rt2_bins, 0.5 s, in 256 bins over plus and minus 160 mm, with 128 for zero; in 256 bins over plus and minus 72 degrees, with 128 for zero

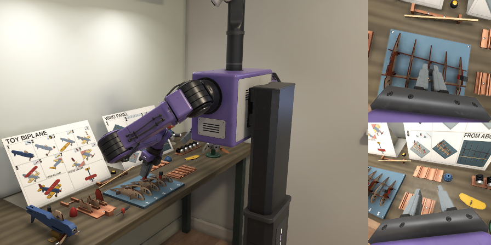R 436 -252 152, 65 29 -70, 42 -91 1, 41. L 423 81 79, 42 0 -91, 0 -100 0, 13. Base. Camera -497 1136 628, 54 -81 -22, -83 -56 1

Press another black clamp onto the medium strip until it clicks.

0 128 128 128 128 128 128 145 128 129 119 128 128 128 254 128 128 128
